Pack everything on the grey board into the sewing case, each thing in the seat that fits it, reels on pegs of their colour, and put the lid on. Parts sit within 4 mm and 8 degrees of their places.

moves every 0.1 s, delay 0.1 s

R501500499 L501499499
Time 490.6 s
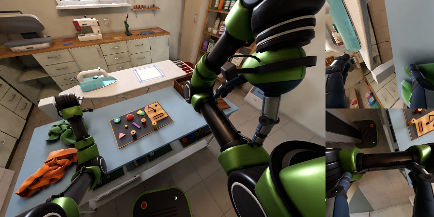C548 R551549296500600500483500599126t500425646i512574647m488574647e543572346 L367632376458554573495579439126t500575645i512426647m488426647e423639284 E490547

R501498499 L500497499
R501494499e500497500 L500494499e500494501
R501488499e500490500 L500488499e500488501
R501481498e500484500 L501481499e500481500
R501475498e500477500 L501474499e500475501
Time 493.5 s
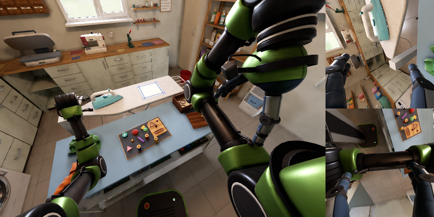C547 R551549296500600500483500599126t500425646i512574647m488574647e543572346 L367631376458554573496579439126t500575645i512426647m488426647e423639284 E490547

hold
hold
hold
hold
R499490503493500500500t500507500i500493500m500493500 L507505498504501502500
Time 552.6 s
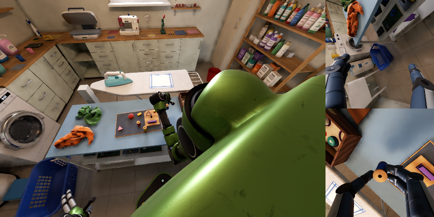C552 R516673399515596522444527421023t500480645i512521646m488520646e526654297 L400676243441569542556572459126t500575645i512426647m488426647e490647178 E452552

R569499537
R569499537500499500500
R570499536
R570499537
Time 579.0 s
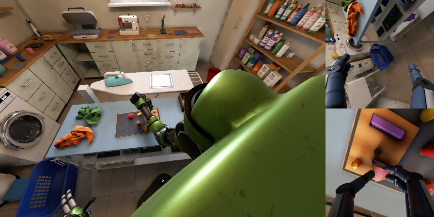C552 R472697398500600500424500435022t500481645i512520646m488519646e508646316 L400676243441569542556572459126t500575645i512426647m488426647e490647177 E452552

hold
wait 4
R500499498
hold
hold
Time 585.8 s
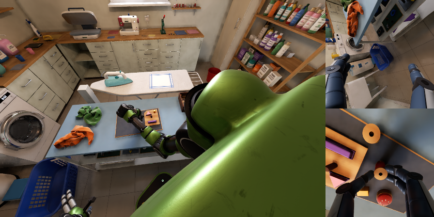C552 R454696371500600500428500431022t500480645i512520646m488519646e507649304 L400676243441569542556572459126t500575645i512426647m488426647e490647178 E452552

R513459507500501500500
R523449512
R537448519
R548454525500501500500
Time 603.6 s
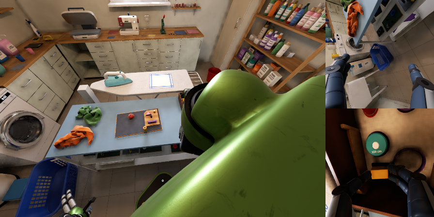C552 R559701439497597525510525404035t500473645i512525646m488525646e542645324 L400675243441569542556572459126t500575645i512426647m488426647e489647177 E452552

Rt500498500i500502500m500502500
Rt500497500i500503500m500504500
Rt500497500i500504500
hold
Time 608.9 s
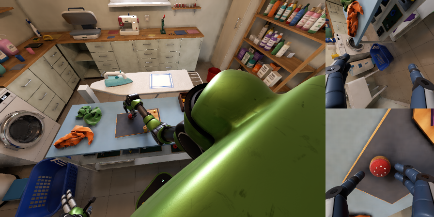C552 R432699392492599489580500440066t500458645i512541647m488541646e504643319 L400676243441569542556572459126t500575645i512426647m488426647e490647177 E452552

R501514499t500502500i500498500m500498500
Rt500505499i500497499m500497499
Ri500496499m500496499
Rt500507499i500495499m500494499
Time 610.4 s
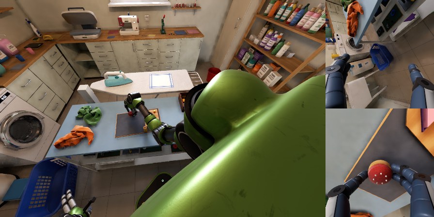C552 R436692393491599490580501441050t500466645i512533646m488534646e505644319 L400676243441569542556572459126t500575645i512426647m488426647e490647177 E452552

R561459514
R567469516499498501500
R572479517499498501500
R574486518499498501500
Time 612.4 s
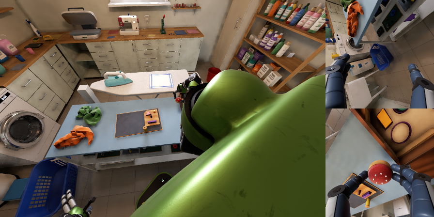C552 R544678420485598486586506449050t500466645i512533646m488534646e545638335 L400675243441569542556572459126t500575645i512426647m488426647e489647177 E452552

R561527513
R548538510
R531544506
R518543502
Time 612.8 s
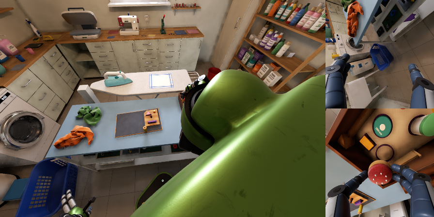C552 R562686425484598486586507450050t500466645i512533646m488534646e554630342 L400675243441569542556572459126t500575645i512426647m488426647e489647177 E452552

R508536500
R503527499
R501518498
R500510499
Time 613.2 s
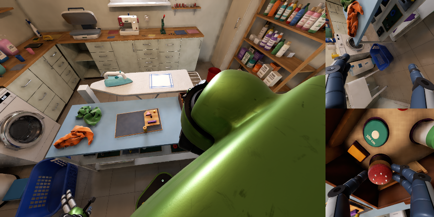C552 R565697425484598486586507450050t500466645i512533646m488534646e557626345 L400675243441569542556572459126t500575645i512426647m488426647e489647177 E452552

hold
hold
hold
hold
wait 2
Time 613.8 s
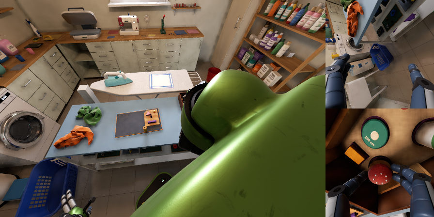C552 R565699425484598486586507450050t500466645i512533646m488534646e558626346 L400675243441569542556572459126t500575645i512426647m488426647e489647177 E452552

R500501499501499499500
R499503499
R499506499
R499506499501500499500
R500505500
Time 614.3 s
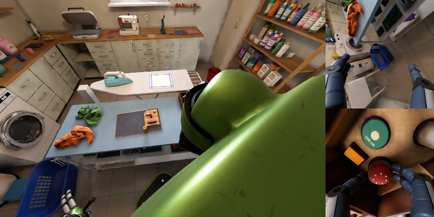C552 R565701425485598487587506451050t500466645i512533646m488534646e557626346 L400675243441569542556572459126t500575645i512426647m488426647e489647177 E452552

hold
R500501499
R499500497
R500500497
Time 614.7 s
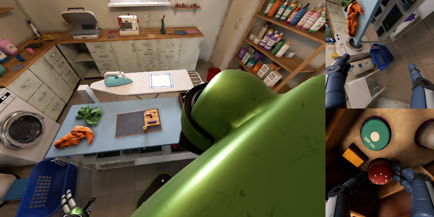C552 R565702426486598487587506451050t500466645i512533646m488534646e557626346 L400675243441569542556572459126t500575645i512426647m488426647e489647177 E452552

R501500497
hold
R500500499t500505500i500497500m500495500
Rt500502500i500499500m500498500
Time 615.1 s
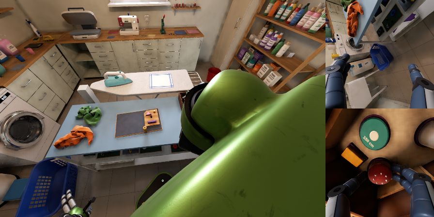C552 R565702425486598487587506451050t500466645i512533646m488534646e557626346 L400675243441569542556572459126t500575645i512426647m488426647e489647177 E452552

Rt500499500i500501500m500501500
Rt500498500i500502500m500502500
R500499499t500496500i500503500m500503500
Ri500504500m500504500
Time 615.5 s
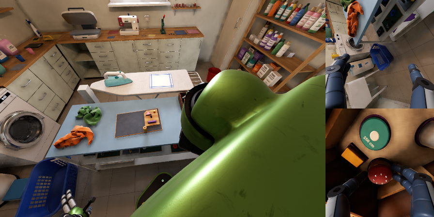C552 R565702425486598487587506451053t500465645i512534646m488535646e557626346 L400675243441569542556572459126t500575645i512426647m488426647e489647178 E452552

Rt500497500m500503500
Rt500498500
hold
Rt500499500
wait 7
R500487499
R500474499
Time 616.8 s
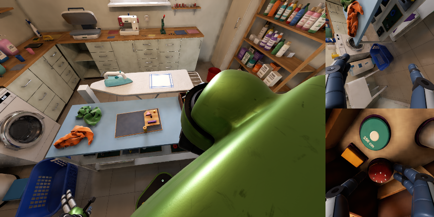C552 R565702425486598487587506451060t500461645i512538646m488538646e557626346 L400675243441569542556572459126t500575645i512426647m488426647e489647177 E452552

R500455498
R497443496t500504500i500496500m500496500
R484444487t500507500i500494500m500493500
R468454476501501499500t500504500i500497500m500497500
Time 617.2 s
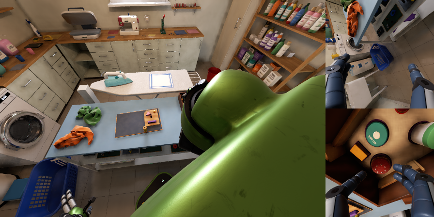C552 R565692425486598488587506451059t500461645i512538646m488538646e556629343 L400675243441569542556572459126t500575645i512426647m488426647e489647177 E452552

R452471465501502498500t500502500i500498500m500498500
R443484459502502498500t500505500i500495500m500495500
R438493455502502498500m500495500
R437497454502502498500
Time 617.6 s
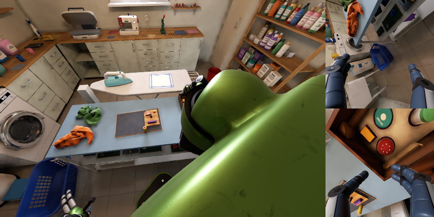C552 R553681418488599489586505449050t500466645i512533646m488533646e549639333 L400675243441569542556572459126t500575645i512426647m488426647e489647177 E452552

R436499454502502498500t500501500i500499500m500499500
R437499454502502498500t500505499i500496499m500496499
R437499454502502498500t500501500i500499500m500499500
R437499454502503498500t500504499i500497499m500496499
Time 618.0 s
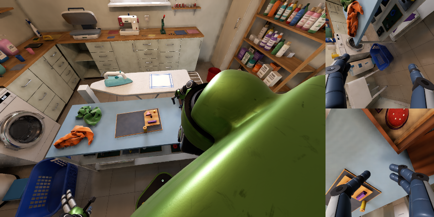C552 R535681405490599492585504448041t500471645i512529646m488529646e539648318 L400675243441569542556572459126t500575645i512426647m488426647e489647177 E452552

R437498454502503498500t500499501i500500501m500500501
R437499455502503498500
R437499455502502498500
R437499455502502498500t500499500
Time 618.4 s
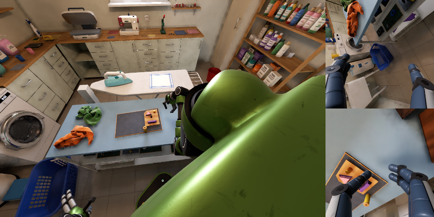C552 R516681392493600495584503445038t500472645i512528647m488528647e533653303 L400675243441569542556572459126t500575645i512426647m488426647e489647178 E452552

R438499454502502498500
R438500455502502498500
R438501455502502498500
R438503455502502498500
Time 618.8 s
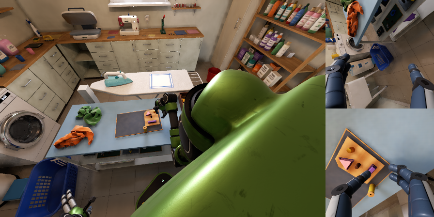C552 R497681378496600497582502443040t500471645i512528647m488528647e531655291 L400676243441569542556572459126t500575645i512426647m488426647e489647178 E452552

R440505457502502498500
R444507460502502498500
R453510465
R462513472501502499500
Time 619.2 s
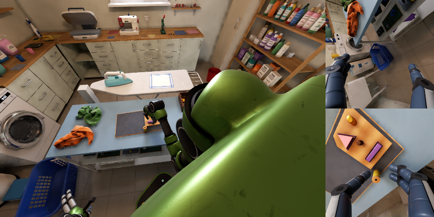C552 R478682366499600499581500442040t500471645i512528647m488528647e531655284 L400676244441569542556572459126t500575645i512426647m488426647e490647178 E452552

R475516481
R486517489
R494514495
hold
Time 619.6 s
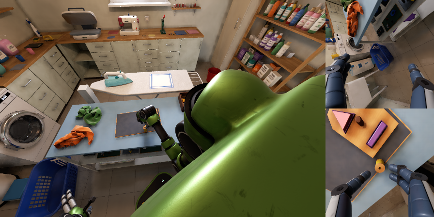C552 R469686359500600500580500440040t500471645i512528647m488528647e533655283 L400676244441569542556572459126t500575645i512426647m488426647e490647178 E452552

R500504499
hold
hold
hold
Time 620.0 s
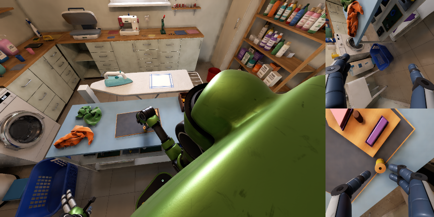C552 R468689358500600500580500440040t500471645i512528647m488528647e533655282 L400676244441569542556572459126t500575645i512426647m488426647e490647178 E452552

R500508500
R500516500t500504500i500495500m500495500
R500522500t500512500i500487500m500487500
R500522500t500512500
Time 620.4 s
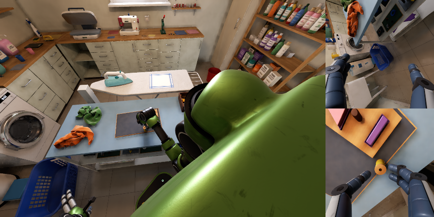C552 R468691359500600500580500440036t500473645i512526647m488526647e533655282 L400676244441569542556572459126t500575645i512426647m488426647e490647178 E452552

R501516500t500503499i500497499m500497499
Rt500505498i500495498m500495498
Rt500506498
hold
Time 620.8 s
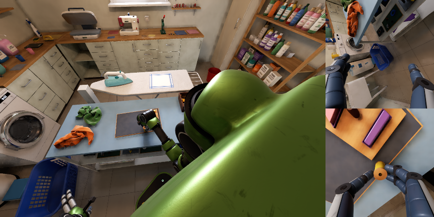C552 R468696359500600500580500440022t500480645i512519646m488519646e534655281 L400676244441569542556572459126t500575645i512426647m488426647e490647178 E452552

Ri500496499
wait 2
R502489500
R505476501
R513459506500501500500
R523449512500503500500
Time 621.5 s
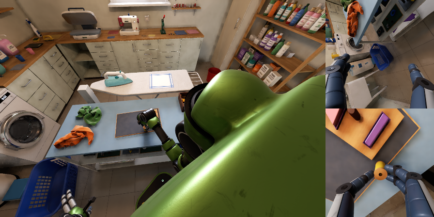C552 R469693359500600500580500440022t500480645i512519646m488519647e534655281 L400676243441569542556572459126t500575645i512426647m488426647e490647178 E452552

R536448519500505500500
R548454525500507500500
R557464529500508499500
R563474532500508499500
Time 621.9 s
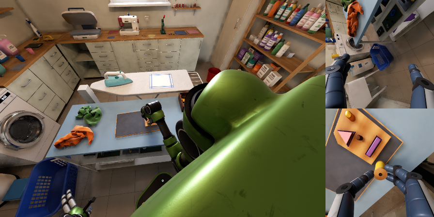C552 R479678365499600500577501436022t500480645i512519646m488519647e532655284 L400676244441569542556572459126t500575645i512426647m488426647e490647178 E452552

R566482534500509499500
R568489535500509499500
R568493535500509499500
R568496536500509499500
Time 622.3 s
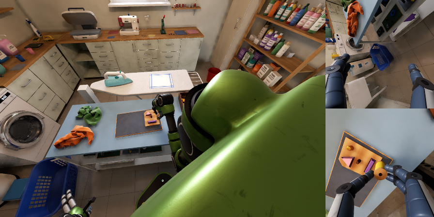C552 R498673375499600500571500429022t500480645i512519646m488519647e531655288 L400676243441569542556572459126t500575645i512426647m488426647e490647178 E452552

R569498535500509499500
R569499536500509499500
R569500535500509499500
R569499536500509499500
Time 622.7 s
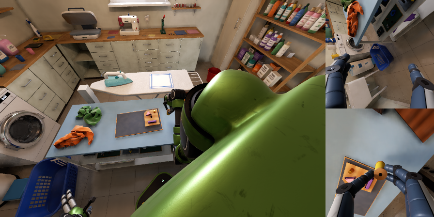C552 R519672386500600499564500423022t500480645i512519646m488519647e532655295 L400676243441569542556572459126t500575645i512426647m488426647e490647178 E452552

R569499535500509499500
R569499535500510499500
R569499535500510499500
R569499535501509499500
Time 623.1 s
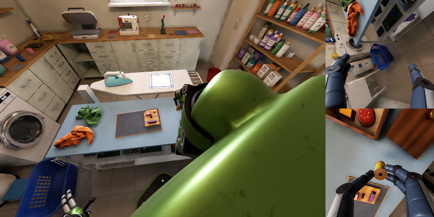C552 R540672397500600499556499417022t500480645i512519646m488519647e536653305 L400675243441569542556572459126t500575645i512426647m488426647e489647178 E452552

R568498535501509499500
R568498535501509499500
R568498535500509499500
R569499535500509500500
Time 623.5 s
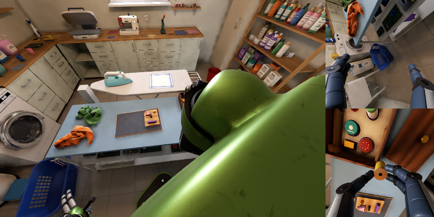C552 R560672408500600499548499412022t500480645i512519646m488519647e542649316 L400675243441569542556572459126t500575645i512426647m488426647e489647178 E452552

R569500535500509500500
R569502535501510499500
R568504534501510499500
R567507534501509499500
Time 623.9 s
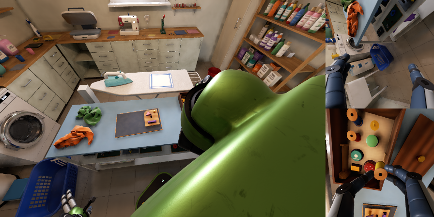C552 R581673419500600498539499408022t500480645i512519646m488519647e552642327 L400675243441569542556572459126t500575645i512426647m488426647e489647177 E452552

R563513532501509499500
R558518529501508499500
R546524523500506499500
R534527517501504499500
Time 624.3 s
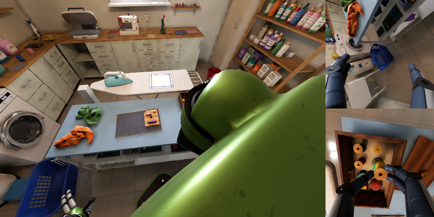C552 R600677429500600498531498405022t500480645i512519646m488519647e562632337 L400675243441569542556572459126t500575645i512426647m488426647e489647178 E452552

R519527510
R509523504501502499500
R503516501
R501510499
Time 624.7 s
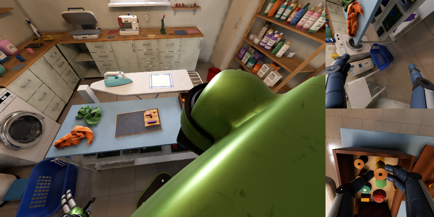C552 R606685433500600498528498404022t500480645i512519646m488519647e567625342 L399675243441569542556572459126t500575645i512426647m488426647e489647177 E452552

hold
hold
hold
hold
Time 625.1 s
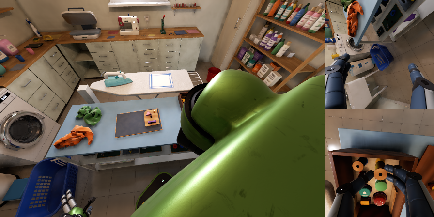C552 R607687433501600499527498404022t500480645i512519646m488519647e567625342 L399675243441569542556572459126t500575645i512426647m488426647e489647178 E452552

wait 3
R499499499
hold
hold
R498502498501500502500
R498506497
R498513497501500502500
R499517497
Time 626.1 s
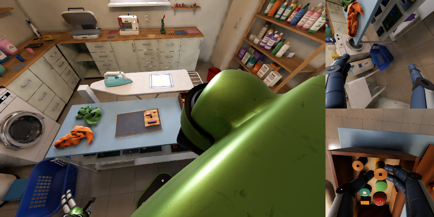C552 R606688432499600499527499404022t500480645i512519646m488519647e567625342 L399675243441569542556572459126t500575645i512426647m488426647e489647177 E452552

R500520498501500501500
R500519499
R499514499
R499508499
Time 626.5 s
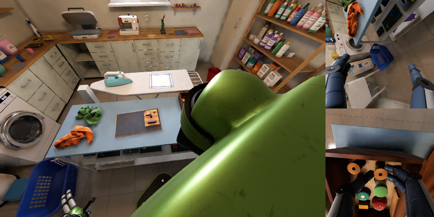C552 R606694432498600500527500404022t500480645i512519646m488519647e568625342 L399675243441569542556572459126t500575645i512426647m488426647e489647177 E452552

hold
hold
hold
Rt500504498i500498499m500496499
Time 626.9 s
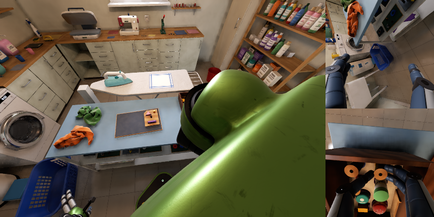C552 R606696432498600500527501404022t500480645i512519646m488519647e568624342 L399675243441569542556572459126t500575645i512426647m488426647e489647178 E452552

Rt500502500i500499500m500499500
Rt500499500i500501500m500501500
Rt500498500i500502500m500502500
Rt500496500i500503500m500503500
Rt500496500i500504500m500504500
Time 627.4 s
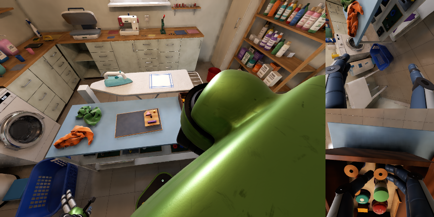C552 R606696432498600500528501404025t500479645i512521647m488521647e568624342 L399675243441569542556572459126t500575645i512426647m488426647e489647178 E452552

R500499499
Rt500498500
R500497499
R496487498500499500500t500499500
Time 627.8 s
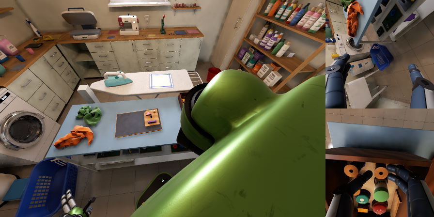C552 R606696432498600500527501404032t500475645i512524647m488524647e568624342 L399675243441569542556572459126t500575645i512426647m488426647e489647177 E452552

R490476496500498500500t500501500m500499500
R474467490500494500500t500504499i500497499m500496499
R458463484500491500500t500503500i500497500m500497500
R443467479500488500500t500502499m500497499
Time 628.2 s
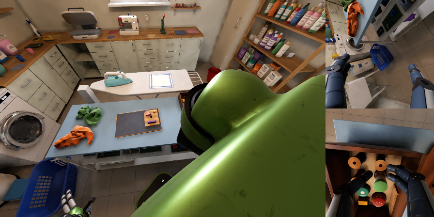C552 R602690431498600500530501405029t500477645i512523646m488523647e566627340 L399675243441569542556572459126t500575645i512426647m488426647e489647177 E452552

R433474476500486500500t500500501m500499500
R428483474499485500500
R425489474499484500500
R425493473499484500500
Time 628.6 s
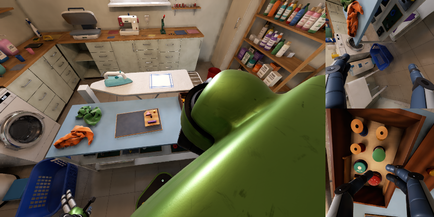C552 R583682425499600500543501410027t500477646i512521647m488521646e556638332 L400675243441569542556572459126t500575645i512426647m488426647e489647178 E452552

R424496473500483500500
R424498473500483500500
R424499473500483500500
R424499473499484501500
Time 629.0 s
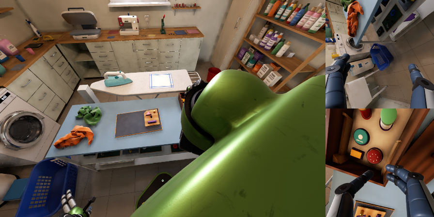C552 R560681417500600500558500419027t500477646i512521647m488521646e546645324 L400675243441569542556572459126t500575645i512426647m488426647e489647178 E452552

R425499473499484501500
R425499473500484501500
R425499473500484500500
R425499473500484500500
